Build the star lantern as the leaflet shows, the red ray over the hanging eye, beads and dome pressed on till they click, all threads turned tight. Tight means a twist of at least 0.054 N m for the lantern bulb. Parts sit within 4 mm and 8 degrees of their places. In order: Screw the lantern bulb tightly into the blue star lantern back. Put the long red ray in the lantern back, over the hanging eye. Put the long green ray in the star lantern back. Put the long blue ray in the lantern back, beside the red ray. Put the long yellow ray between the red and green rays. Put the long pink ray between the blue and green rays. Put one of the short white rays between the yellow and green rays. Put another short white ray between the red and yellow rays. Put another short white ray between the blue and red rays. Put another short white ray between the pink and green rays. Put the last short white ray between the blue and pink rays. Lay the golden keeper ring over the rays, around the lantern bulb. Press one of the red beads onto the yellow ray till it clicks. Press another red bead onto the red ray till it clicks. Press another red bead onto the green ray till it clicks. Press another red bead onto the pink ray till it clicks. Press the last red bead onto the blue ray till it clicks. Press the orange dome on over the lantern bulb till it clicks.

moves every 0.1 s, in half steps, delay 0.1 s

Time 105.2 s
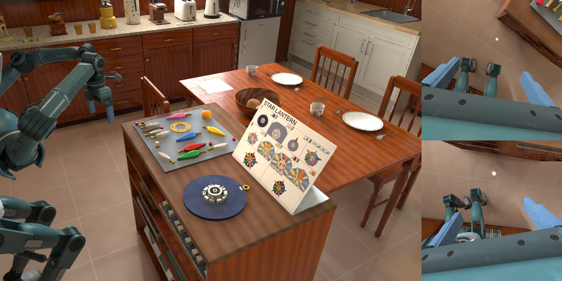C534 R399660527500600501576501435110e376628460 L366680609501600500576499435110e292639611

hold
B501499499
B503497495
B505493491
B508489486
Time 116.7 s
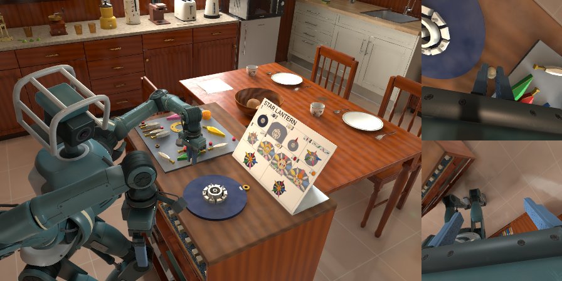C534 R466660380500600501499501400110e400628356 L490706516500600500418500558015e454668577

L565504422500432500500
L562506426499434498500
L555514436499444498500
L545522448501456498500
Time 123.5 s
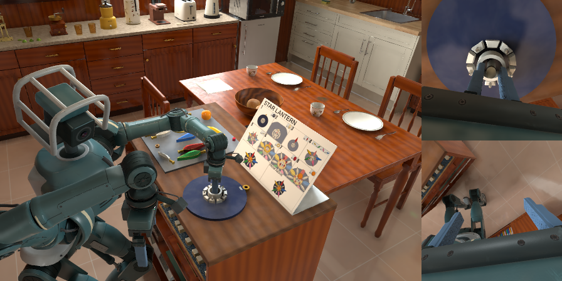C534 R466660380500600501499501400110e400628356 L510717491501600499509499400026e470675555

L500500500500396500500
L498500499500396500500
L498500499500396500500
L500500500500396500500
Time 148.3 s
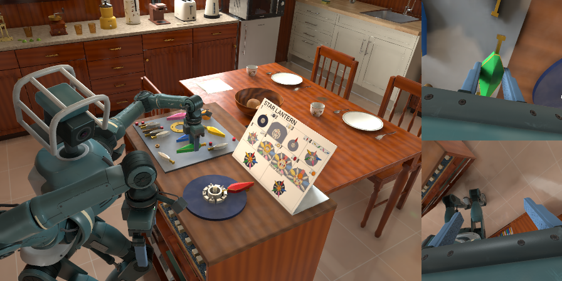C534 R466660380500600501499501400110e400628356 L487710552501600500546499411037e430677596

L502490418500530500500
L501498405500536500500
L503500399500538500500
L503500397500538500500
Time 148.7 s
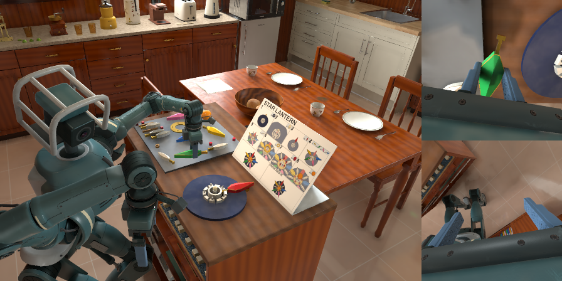C534 R466660380500600501499501400110e400628356 L487708531501600500521500402037e443676588

L503500397498538499500e565490443
L501500397498540499500e558474441
L502500401500538500500e552466438
L502504416500532500500e545480442
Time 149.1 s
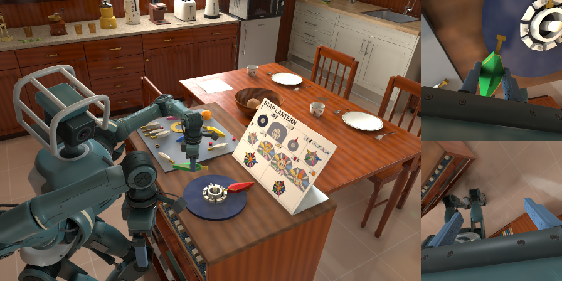C534 R466660380500600501499501400110e400628356 L488708508501600500491500400037e457671575

L502510432498526499500e537498450
L502510455498516499500e524502465
L501508473500510500500e514502479
Le504498493
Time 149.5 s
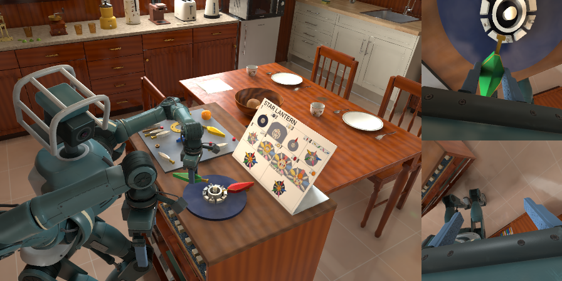C534 R466660380500600501499501400110e400628356 L488710497501600500477500403037e463670567

L501502498
L500500500
hold
L500502500
L500512500
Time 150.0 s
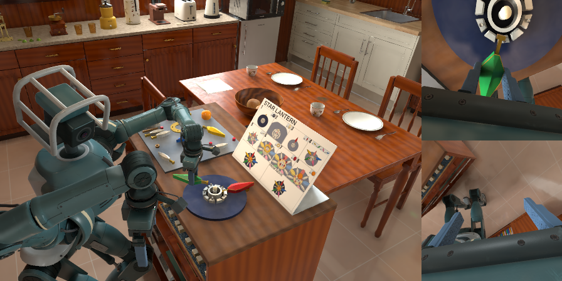C534 R466660380500600501499501400110e400628356 L488711497501600500476500403037e463670567

L498524501
L498532501
L499536502499502502500
L502532501
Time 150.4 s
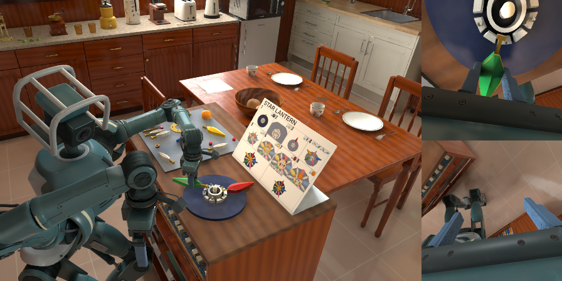C534 R466660380500600501499501400110e400628356 L488717497500600500476500403037e463674567

L500524500
L500518500501498498500
L500516500
L500512500
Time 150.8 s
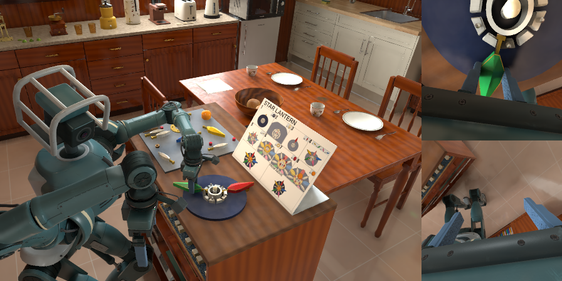C534 R466660380500600501499501400110e400628356 L488722497501600500476500403037e463676568

L500508500
L500504500
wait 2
L500502500500500500515
hold
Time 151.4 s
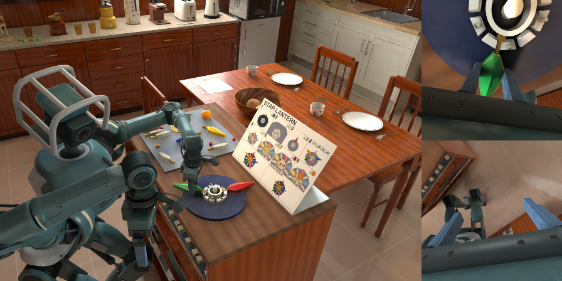C534 R466660380500600501499501400110e400628356 L488723497501600500476500403037e463676568

hold
hold
hold
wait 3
L500490500
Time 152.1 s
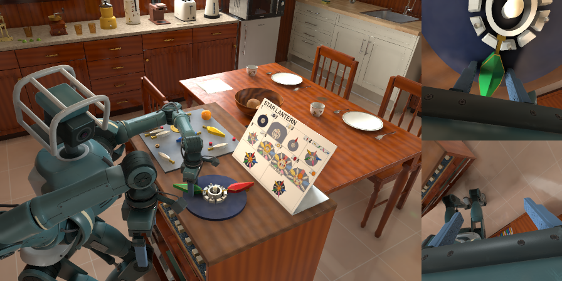C534 R466660380500600501499501400110e400628356 L488723497501600500476500403052e463676568

L500476500
L499456502
L499444510500498500500
L498450529500492500500
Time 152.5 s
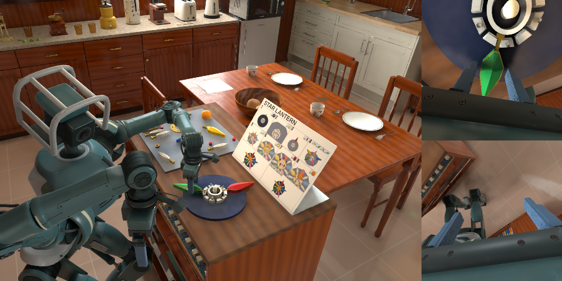C534 R466660380500600501499501400110e400628356 L488716498501600500476500403052e463673568

L497466549500486500500
L495482569500482500500
L495494588500478500500
L493500600500474500500
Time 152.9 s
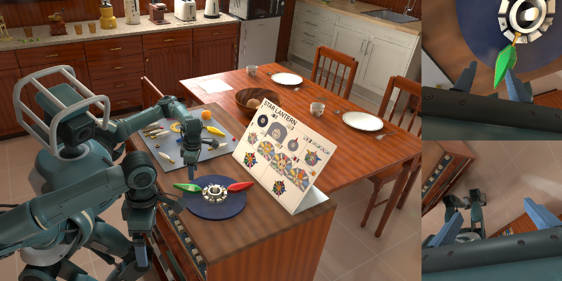C534 R466660380500600501499501400110e400628356 L487709510501600500488500401052e454672579

L492502606500472500500e428504565
L492500606502472501500
L492500606502474501500
L494500606500474500500
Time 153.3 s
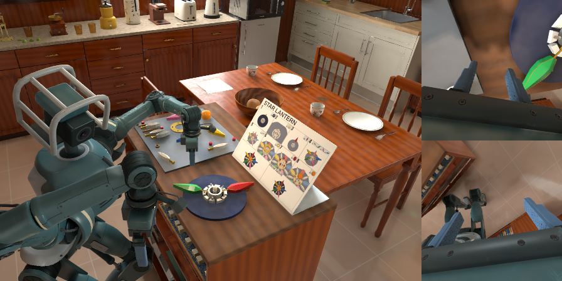C534 R466660380500600501499501400110e400628356 L485709534501600500509500400052e438674592

L494500606500472500500
L492500606502472501500
L494500606502472501500
L494500606500472500500
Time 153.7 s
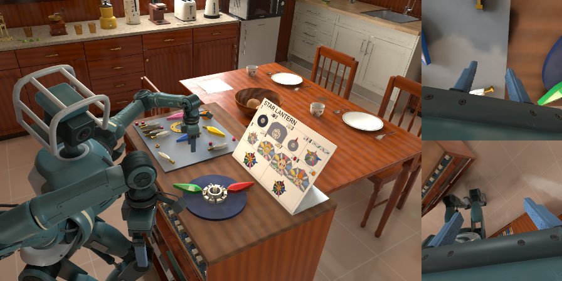C534 R466660380500600501499501400110e400628356 L484710557501600500530500405052e423678599

L492500606500472500500
L492504604502474501500
L493508600502474501500
L495514588500478500500
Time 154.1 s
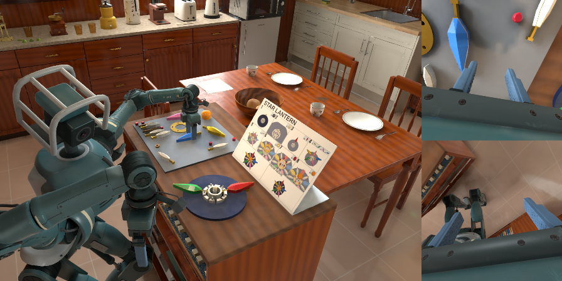C534 R466660380500600501499501400110e400628356 L482710581501600500549499413052e413680602

L495522569500482500500
L496522546502488501500
L499518527502492501500
L499510512
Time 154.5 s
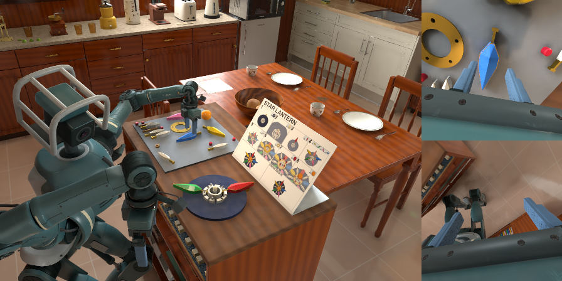C534 R466660380500600501499501400110e400628356 L481714595501600500560500420052e409681602

hold
hold
hold
L502512499
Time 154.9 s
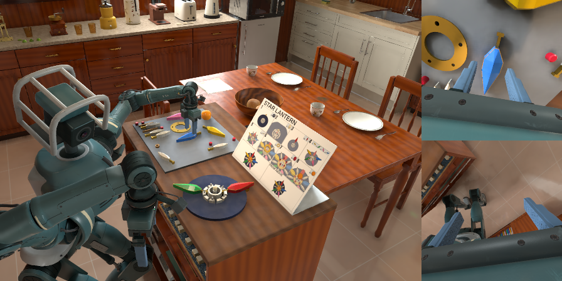C534 R466660380500600501499501400110e400628356 L481715596501600500561500420052e409681602

L502526499
L502534499
L500532500
L500524500
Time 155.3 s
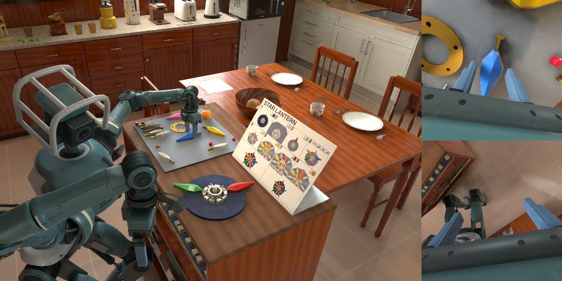C534 R466660380500600501499501400110e400628356 L482722595501600500560500420052e408681603

L500514500
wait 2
L500500500
hold
L500500500501500498460
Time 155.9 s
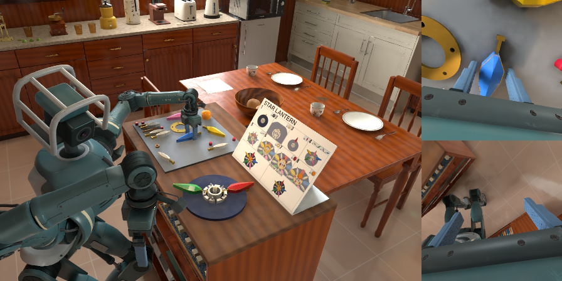C534 R466660380500600501499501400110e400628356 L482724595501600500560500420052e407682603

L500500500501500498460
L500500500500500500460
L500500500500500500460
L500500500500500500490
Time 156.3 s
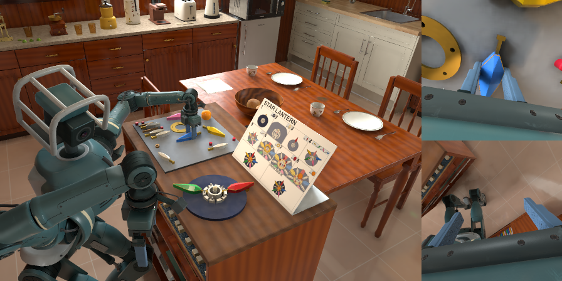C534 R466660380500600501499501400110e400628356 L482724595502600501560500420037e407682603

L500500500500500500490
L500500500500500500490
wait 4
L500490500
L500476500
L501456496
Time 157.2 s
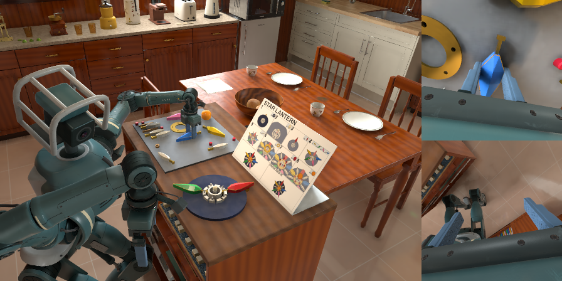C534 R466660380500600501499501400110e400628356 L482721595502600501560499420037e407681603

L502444492499498502500
L507446481499492502500
L514456464500486500500
L520474443500478500500e531488492
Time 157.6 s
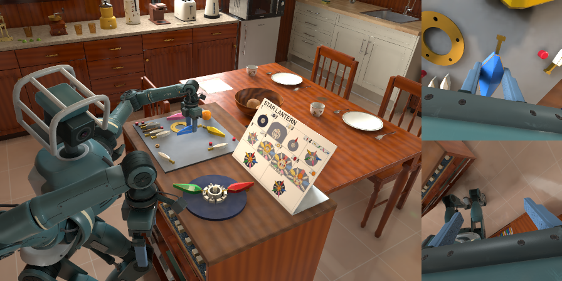C534 R466660380500600501499501400110e400628356 L483710591501600500565500424037e412680602

L527490424500472500500e538486490
L530498413500466500500
L532500405500464500500
L535500404500462500500
